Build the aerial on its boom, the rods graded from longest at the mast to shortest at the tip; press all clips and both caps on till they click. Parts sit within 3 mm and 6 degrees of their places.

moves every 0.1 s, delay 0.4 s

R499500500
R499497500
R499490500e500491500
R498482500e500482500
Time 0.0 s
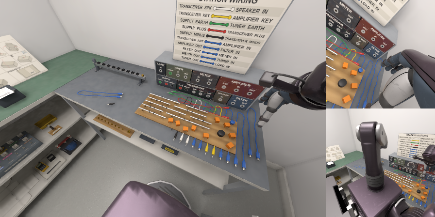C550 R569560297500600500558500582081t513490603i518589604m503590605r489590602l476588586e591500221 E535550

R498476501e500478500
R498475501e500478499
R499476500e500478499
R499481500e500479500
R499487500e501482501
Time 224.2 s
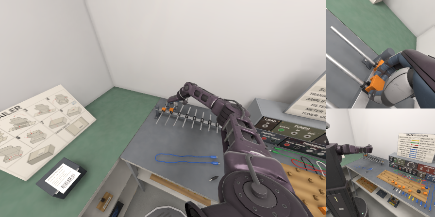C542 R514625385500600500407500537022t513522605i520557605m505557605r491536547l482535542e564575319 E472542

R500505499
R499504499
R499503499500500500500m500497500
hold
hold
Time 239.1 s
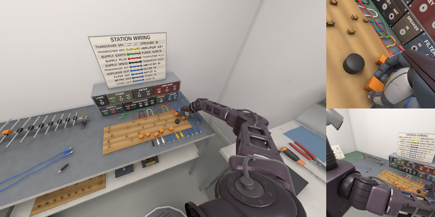C542 R536644384500600500431500572023t513521605i520557605m506557605r492533555l482533550e577579310 E472542

Rt501512497m499498498r500500497
Ri499496499m500496498l501500498
R500497499t500509498i499495499m500495498r500500498l501501498
R500490499r500500498
R499480499r500500498l500500498
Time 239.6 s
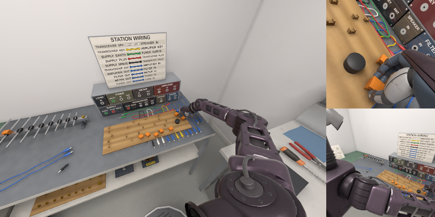C542 R536645384500600500431500572019t513523605i520555605m505554605r492534555l482533550e576579311 E472542

R496468499500501500500
R491460501500503500500t501509498r500500498l500500498
R478459504500506500500e499483505
R465461507500509500500r500500498l500501498
R452470508500513500500
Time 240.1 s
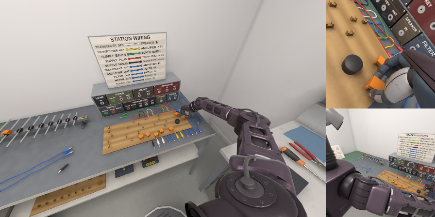C542 R536641384500600500431500572018t513524604i520555605m505555605r492534551l483533547e578577310 E472542

R445479508500515500500
R441488506500516500500r499501499l500501499
R439493503500517500500
R438496500501517500500
R440498498501516501500
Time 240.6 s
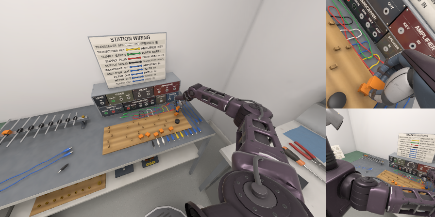C542 R522621387500600500442500581018t513524604i520555605m505554605r492533549l482534544e574570315 E472542

R442499494500515501500r500501499
R446499492500514500500e450501508
R451499491501513500500e453499505
R457499491501511500500e457499502
R465500491500509500500
